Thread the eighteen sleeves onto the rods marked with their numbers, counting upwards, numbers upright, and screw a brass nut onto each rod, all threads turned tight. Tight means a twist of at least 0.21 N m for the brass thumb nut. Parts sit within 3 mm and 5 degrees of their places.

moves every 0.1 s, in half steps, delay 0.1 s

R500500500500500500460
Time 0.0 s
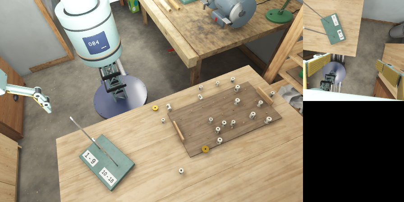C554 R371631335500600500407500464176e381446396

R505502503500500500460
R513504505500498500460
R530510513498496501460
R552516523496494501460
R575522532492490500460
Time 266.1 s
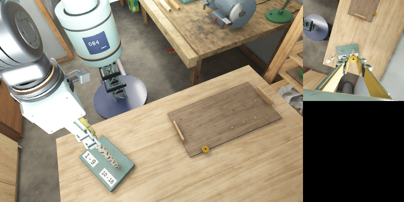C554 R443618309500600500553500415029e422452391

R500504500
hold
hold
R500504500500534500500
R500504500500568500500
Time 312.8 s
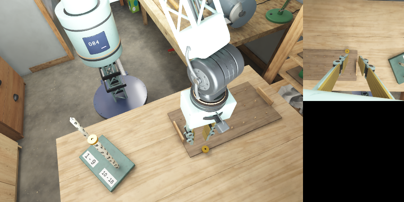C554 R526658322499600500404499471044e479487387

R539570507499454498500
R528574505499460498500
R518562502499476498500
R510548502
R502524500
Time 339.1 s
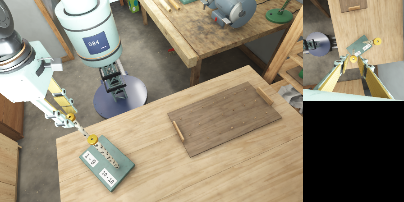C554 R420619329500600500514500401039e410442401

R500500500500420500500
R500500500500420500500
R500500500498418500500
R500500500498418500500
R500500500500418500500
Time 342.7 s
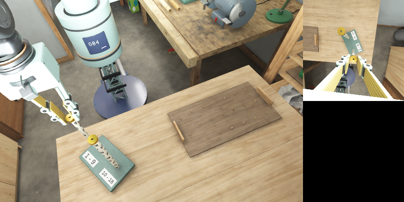C554 R420620329500600500401500485028e410442401

R500500498500580500500
R499500498500582500500
R499500498500582500500
R499500498500582500500
R500500498500582500500
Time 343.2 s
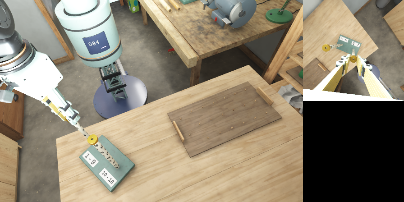C554 R421620329500600500419500559028e410442401

R499500498500582500500
R498500500500580500500
R498500500500580502500
R498500500500582502500
R498500500500582500500
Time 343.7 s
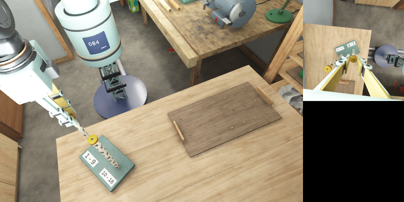C554 R421620329500600500476500597028e410442401

R498500500500582498500
R498500500500582500500
R498500500500582502500
R498500500500580500500
R498498500500580500500
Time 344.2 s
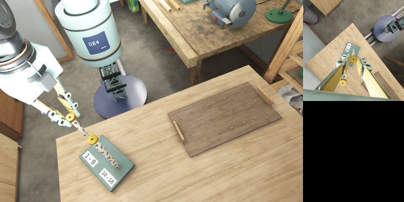C554 R421620329500600500551500586028e410442401

R498498500500582500500
R498498500500582500500
R498498500500558500500
hold
R500498500500504500500
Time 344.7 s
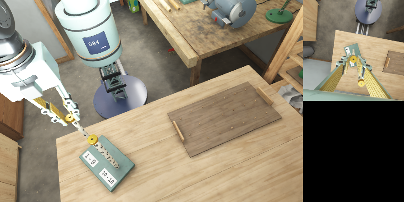C554 R421620329500600500592500538028e410442401

hold
R498498500500500500511
hold
R498498500500498500500
hold
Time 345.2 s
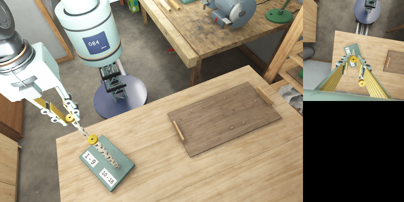C554 R420620328500600500593500538038e410442401

hold
R502502500500476500500
R502502500500442500500
R500500500500424500500
R500500500500420500500
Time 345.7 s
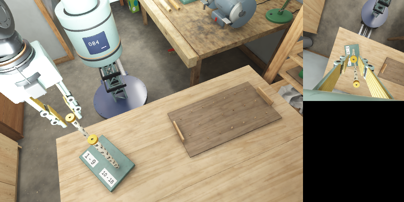C554 R420620329500600500573500568040e410442401

R500500500500420500500
R500500500500420500500
R500500500500420500500
R500500500500420500500
R500500500500420500500
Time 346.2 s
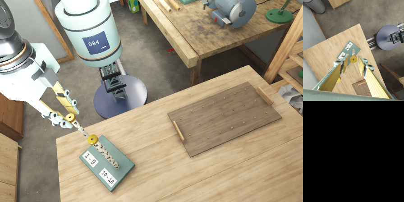C554 R420620329500600500513500599040e410442401

R500500500500420500500
R500500500500420500500
R500500500500420500500
R500500500500420500500
R500500500500420500500
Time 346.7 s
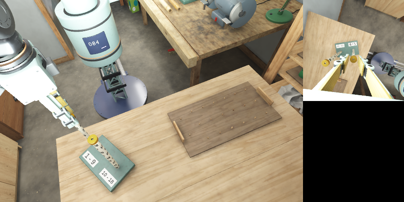C554 R420620329500600500434500575040e410442401

R500500500500420500500
R500500500500420500500
R500500500500420500500
R500500500500420500500
R500500500500420500500
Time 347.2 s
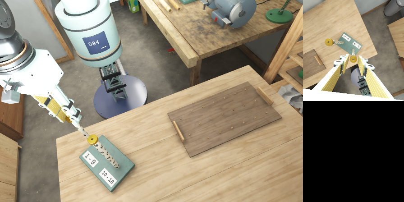C554 R420620329500600500400500509040e410442401

R500500500500420500500
R500500500500420500500
R500500500500420500500
R500500500500420500500
R500500500500420500500
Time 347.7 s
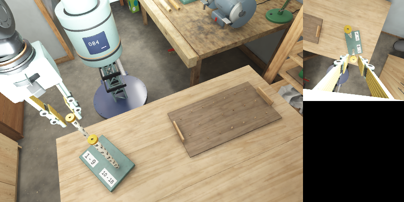C554 R420620329500600500422500437040e410442401

R500500500500420500500
R500500500500420500500
R500500500500420500500
R500500500500420500500
R500500500500420500500
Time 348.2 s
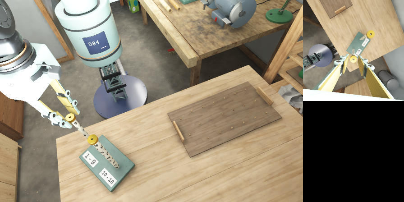C554 R420620329500600500488500401040e410442401

R500500500500420500500
R500500500500420500500
R500500500500420500500
R500500500500420500500
R500500500500420500500
